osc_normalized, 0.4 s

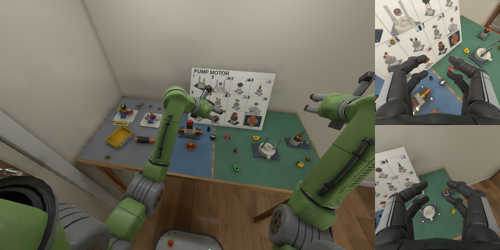R 520 -379 316, 76 -30 -58, -37 -93 -1, 37, tips 18 -26 147, 18 26 147, -18 27 147, -18 -27 147. L 609 -42 180, 57 -56 -61, -70 -72 0, 41, tips 18 28 147, 18 -28 147, -18 -28 147, -18 29 147. Base. Camera 107 5 626, 66 10 -74, 15 -99 0

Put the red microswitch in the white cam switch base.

[0.003, 0.011, 0.002, 0.000, 0.000, 0.000, 0.42, 0.000, 0.000, 0.000, 0.000, 0.000, 0.000, 0.000, 0.000, 0.000, 0.000, 0.000, 0.000, 0.005, 0.007, -0.001, 0.009, -0.002, 0.001, 0.36, 0.000, 0.000, 0.000, 0.000, 0.000, 0.000, 0.000, 0.000, 0.000, 0.000, 0.000, 0.000, -0.064, -0.089, 0.000]
